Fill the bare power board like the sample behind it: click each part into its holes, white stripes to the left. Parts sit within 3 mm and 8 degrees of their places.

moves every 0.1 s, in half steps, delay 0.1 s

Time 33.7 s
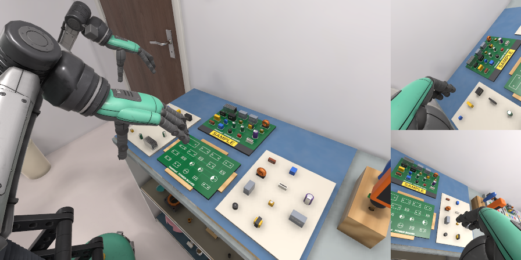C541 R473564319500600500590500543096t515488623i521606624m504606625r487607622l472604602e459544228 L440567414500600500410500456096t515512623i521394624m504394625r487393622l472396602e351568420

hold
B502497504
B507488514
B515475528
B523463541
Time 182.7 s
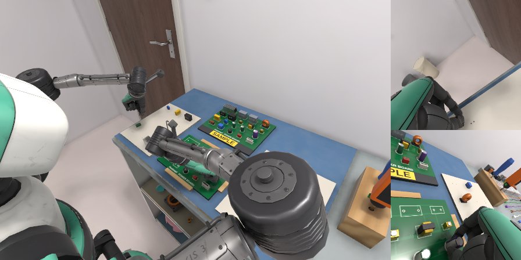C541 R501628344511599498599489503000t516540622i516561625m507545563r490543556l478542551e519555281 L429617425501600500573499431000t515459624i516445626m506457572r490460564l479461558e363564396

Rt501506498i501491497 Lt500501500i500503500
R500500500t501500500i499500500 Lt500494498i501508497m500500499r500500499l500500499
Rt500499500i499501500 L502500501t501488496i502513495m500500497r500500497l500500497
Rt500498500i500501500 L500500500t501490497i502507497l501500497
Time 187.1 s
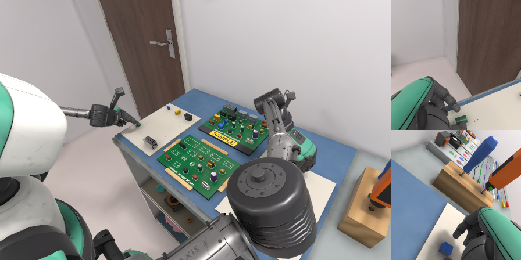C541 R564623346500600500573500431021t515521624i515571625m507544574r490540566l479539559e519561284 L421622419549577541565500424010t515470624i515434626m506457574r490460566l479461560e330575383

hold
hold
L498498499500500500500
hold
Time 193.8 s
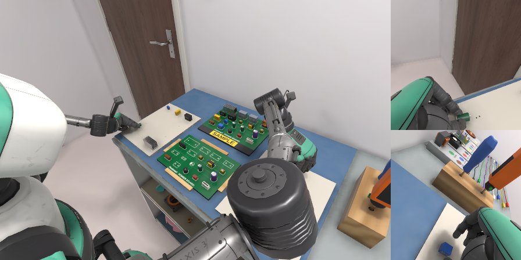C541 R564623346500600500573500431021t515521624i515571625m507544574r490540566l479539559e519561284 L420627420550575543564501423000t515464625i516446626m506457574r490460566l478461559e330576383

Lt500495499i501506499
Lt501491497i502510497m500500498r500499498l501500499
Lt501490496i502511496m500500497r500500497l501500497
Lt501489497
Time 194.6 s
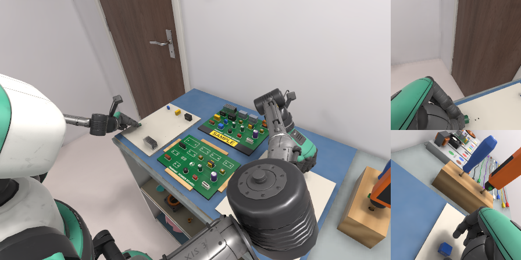C541 R564622346500600500573500431021t515521624i515571625m507544574r490540566l479539559e519561284 L420626420551574543564501423000t512462625i518457623m506456570r491460561l479460556e329576382

Lm500500502r499499502l500500502
Lt504495499i499494502m500500504r500500503l501501503
L501514507r500500503
L501508507t503494499m500500503l501501502
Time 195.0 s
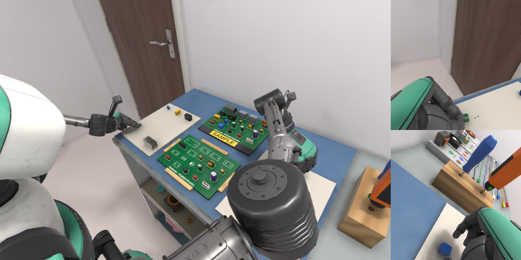C541 R564622346500600500573500431021t515521624i515571625m507544574r490540566l479539559e519561284 L420626419551574543563501423000t512464626i518456623m506457572r490459563l478461558e329576382

L502506505r500500502
L504502502
L504500500t501496499
L504496500t502495499i500501500
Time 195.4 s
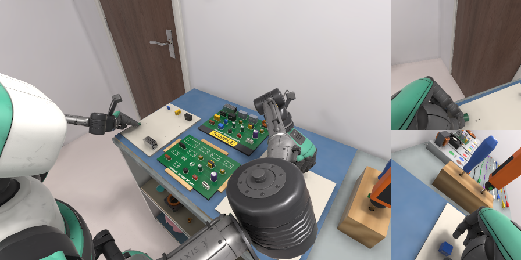C541 R564623346500600500573500431021t515521624i515571625m507544574r490540566l479539559e519561284 L420625420551575543563501423000t514461625i517450625m506456574r490460566l479461559e329576382

L504494502i500502500
L502490501t501493498i500505498m500500499r500500499l500499499
L500486500t502492498i501507498m500500497r500500497l501500498
L498486499t501499499i499500500m500500497l500499498
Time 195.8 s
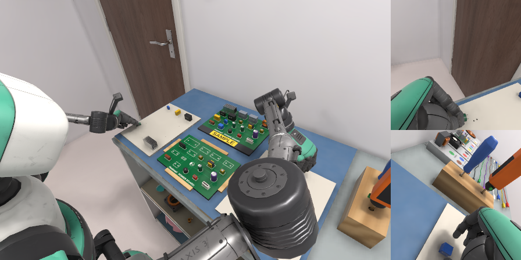C541 R564623346500600500573500431021t515521624i515571625m507544574r490540566l479539559e519561284 L420624420551575542563501423000t514459625i517451625m506456574r490460565l479461559e329576382

L500490500i500498501m500500499r500500499l500500499
Lt501495498i500503499m500500501r500500501l500500501
Lt502493498i501505498m500500499r500500499l501500500
Lm500500498l500500499
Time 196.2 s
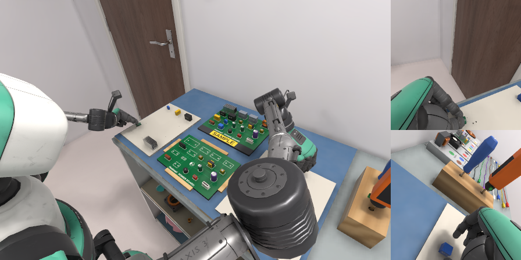C541 R564623346500600500573500431021t515521624i515571625m507544574r490540566l479539559e519561284 L420622420551575542563501423000t514460625i517449625m506456572r490460564l479461558e329576382

Lt502495499i501503499r500499498l500499498
Lt501497499i500499500r500500499l500500499
Lt501501499i499494501m500500501r500500501l500500501
Lt501507499i498487501m500500503r500500502
Lt501510499i498483501m500500504r500500502l500500502
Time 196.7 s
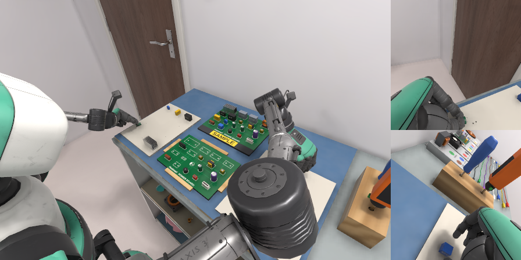C541 R564623346500600500573500431021t515521624i515571625m507544574r490540566l479539559e519561284 L420622420551575542563501423000t514462625i517450625m506456570r490460563l478460557e329576382

Li499487500r500500502l500500502
Lt500505500i499493499r500500502
hold
hold
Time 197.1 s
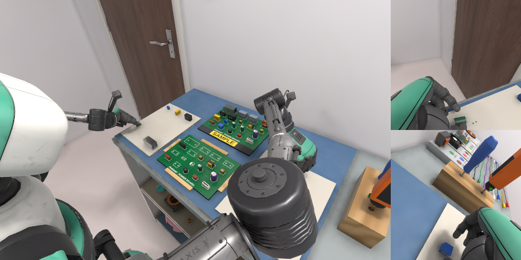C541 R564623346500600500573500431021t515521624i515571625m507544574r490540566l479539559e519561284 L420622420551575542563501423010t515471624i515435626m506456574r490459565l478461559e329576382

hold
hold
L499512502499506502500
L499524506499512502500
L499526506
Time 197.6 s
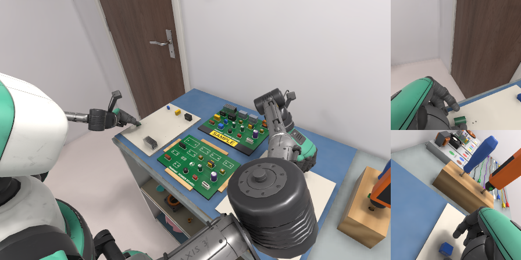C541 R564623346500600500573500431021t515521624i515571625m507544574r490540566l479539559e519561284 L420624420551576540561501421011t515471624i515435625m506456574r490459566l478461559e327577381

L498518504
L498512499499500502500
L500508500t500499500
L500504500
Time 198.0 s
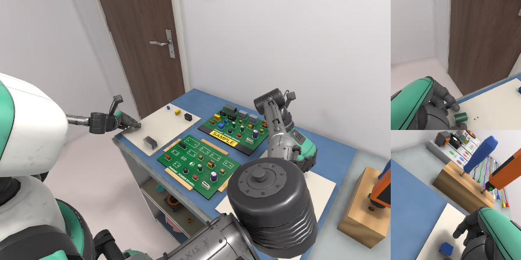C541 R564623346500600500573500431021t515521624i515571625m507544574r490540566l479539559e519561284 L420627421552576539559501419011t515471624i515435625m506456574r490459566l478461559e327577381

hold
hold
hold
Lt500496500i500503500
hold
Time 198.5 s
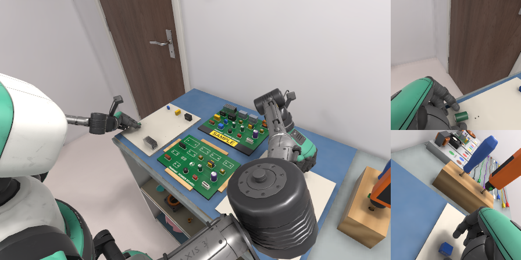C541 R564623346500600500573500431021t515521624i515571625m507544574r490540566l479539559e519561284 L420627421552576539559501419010t515470624i515435625m507456574r490459566l478461559e327577381

Li500504500
Lt500497500i500504500
Li500502499l501500500
Lt501494498i501506498m500500497r500500497l501500498
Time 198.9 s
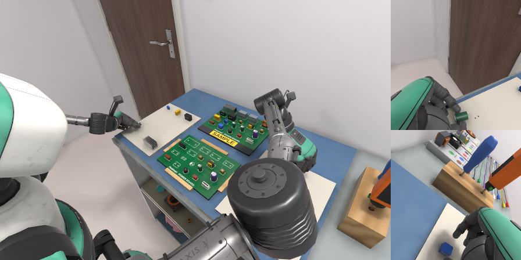C541 R564623346500600500573500431021t515521624i515571625m507544574r490540566l479539559e519561284 L420627421552576539559501419004t515467624i516439625m507456574r490459566l478461559e327577381

Lt500501500i500499500m499500500r500501500l501500500
Lt500497499i500503500m500500499r500500499
Lt500496499i500504499m500500497r500499498l500500498
Lm500500497r500500497
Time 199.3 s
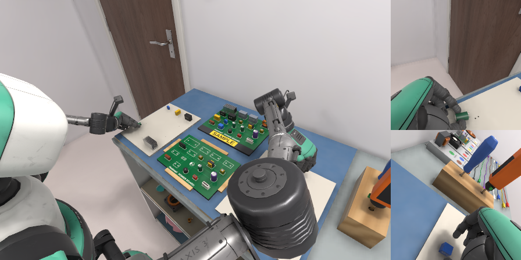C541 R564623346500600500573500431021t515521624i515571625m507544574r490540566l479539559e519561284 L420627421552576539559501419001t516465623i516442625m507456573r490460564l479460559e327577381

Li500504499m500500497r500500497
Lm500500497r500500497l501499498
Ll501499498
Lt499503502i499496502m499501504r500500505l501501504
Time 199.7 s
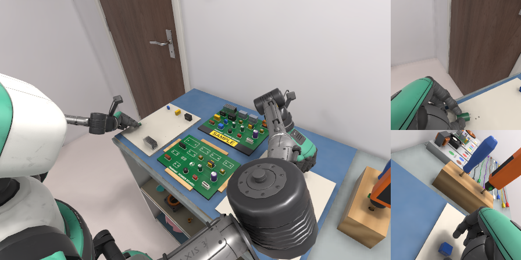C541 R564623346500600500573500431021t515521624i515571625m507544574r490540566l479539559e519561284 L420627421551576539559501419000t516463623i517445624m507455569r491459561l479460555e327577381

Lt500502501i500498501r500500505l500501504
L502504501
L500500500t500502500i499498500
L500496500t500504500i499495500
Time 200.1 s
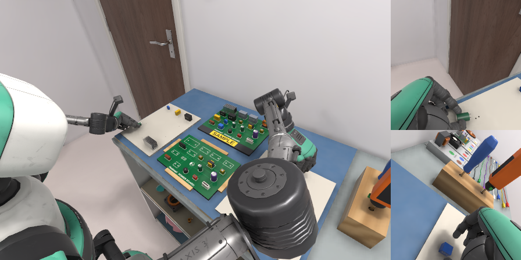C541 R564623346500600500573500431021t515521624i515571625m507544574r490540566l479539559e519561284 L420627421551576539559501419002t515466624i516442625m506456574r491459566l478461559e327577380

L500494500t500505500i499494500
L502488501497500505500
L504480502491500513500
L506478505484502523500
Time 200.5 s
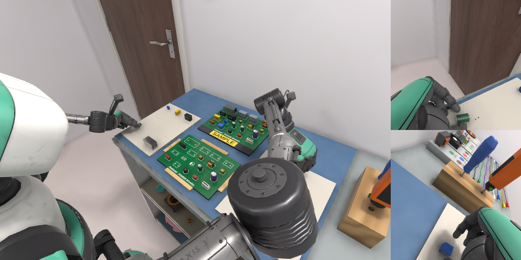C541 R564623346500600500573500431021t515521624i515571625m507544574r490540566l479539559e519561284 L420625421548580537559501419009t515471624i516437625m506456574r491459566l479461559e328576382

L508486506477502533500
L510492507474502538500
L510494507473504540500e562464538
L510494507473504540500
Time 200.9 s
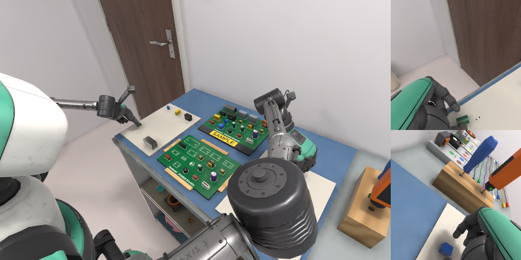C541 R564623346500600500573500431021t515521624i515571625m507544574r490540566l479539559e519561284 L421624422527594520557501418009t515471624i516436625m506456574r491459566l479461559e338571388

L510494507474502538500
L509496504477502533500
L507496504482502527500
L504498502487502516500
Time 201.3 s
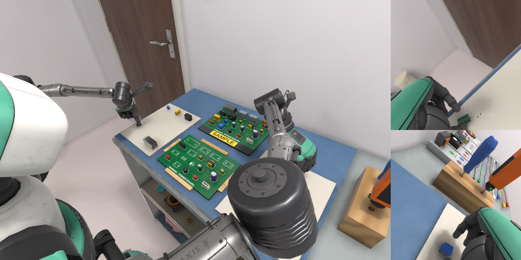C541 R564623346500600500573500431021t515521624i515571625m507544574r490540566l479539559e519561284 L422623422503600503555501417009t515471624i516436625m506456574r491459566l479461559e350566393

L502500501495500506500
L499500502499500502500
hold
hold
L501508498500504500500
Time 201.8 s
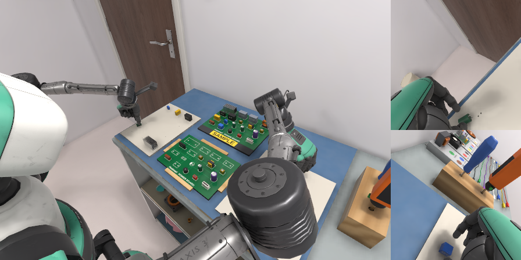C541 R564623346500600500573500431021t515521624i515571625m507544574r490540566l479539559e519561284 L422623422500600501555501417009t515471624i516436625m506456574r491459566l479461559e352565394

L502516496500506500500
L500520496
L498516499500502500500
L500512500
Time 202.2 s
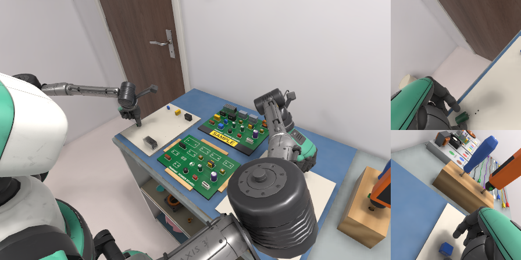C541 R564623346500600500573500431021t515521624i515571625m507544574r490540566l479539559e519561284 L423626422500600501553501415009t515471624i516436625m506456574r491459566l479461559e352567394

L500506500
hold
L500502500
hold
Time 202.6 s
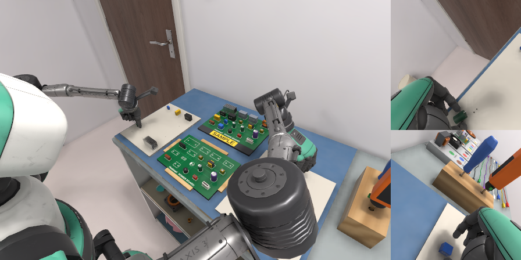C541 R564623346500600500573500431021t515521624i515571625m507544574r490540566l479539559e519561284 L422627422500600501553501415009t515471624i516436625m506456574r491459566l478461559e352567394

hold
Lt499498500i499501500
Lt500496500i500503500
hold
Lt501500500i499500500
Lt500496499i500505499m500500499r499500499l501500499
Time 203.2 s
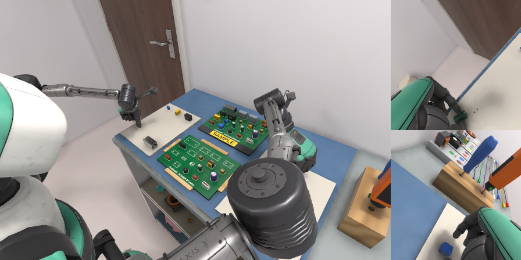C541 R564623346500600500573500431021t515521624i515571625m507544574r490540566l479539559e519561284 L422627422500600501553501415005t515468624i516438625m506456574r491459566l478461559e352567394

Lt500494498i500506498m500500497r499500497l501500497
Lt500501500i499500500m500500501r500500501l501500500
Lt500498500i500502500m500501500r500500501
Lt500497499i500503499m500500497r500500498l500499499
